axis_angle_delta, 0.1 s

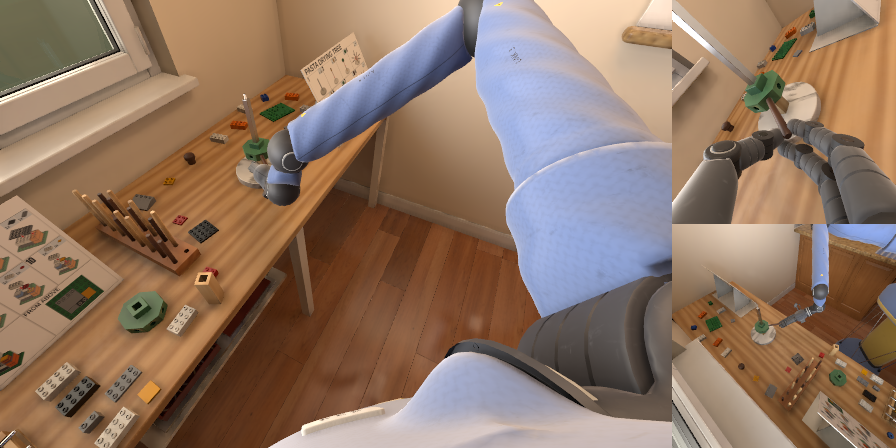R 855 -127 97, 86 -1 -50, -37 -69 -62, 0, tips 0 -11 176, 15 13 179, -15 3 175. Base. Camera 128 -36 687, 59 -26 -76, -40 -91 0

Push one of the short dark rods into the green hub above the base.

position: 0.5 0.0 -0.1; rotation: 0.61 -0.21 0.76 0.1; thumb: 0.0 1.1 -0.5; index: 0.0 -1.8 -0.8; middle: 0.0 -0.2 -0.1
base: 0.0 0.0 0.0
